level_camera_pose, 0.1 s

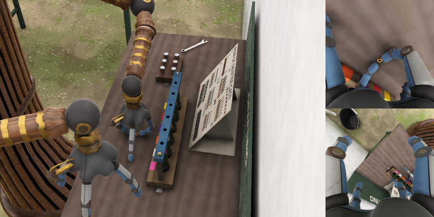R -195 948 644, 0 100 0, 17 0 99, 195, tips 0 -110 179, 109 0 179, 0 109 179, -109 0 179. L -138 1322 1167, 0 100 1, -99 0 11, 22, tips 0 21 163, 146 0 157, 0 -21 162, -144 0 160. Base. Camera 1328, -1 71 71, 100 2 0
R451737411500600500517500599195t500500500i500500500m500500500r500500500 L466830542500600501401500511022t500500500i500500500m500500500r500500500 B500500500

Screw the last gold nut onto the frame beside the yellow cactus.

L466832542500600501401500510021r497500497
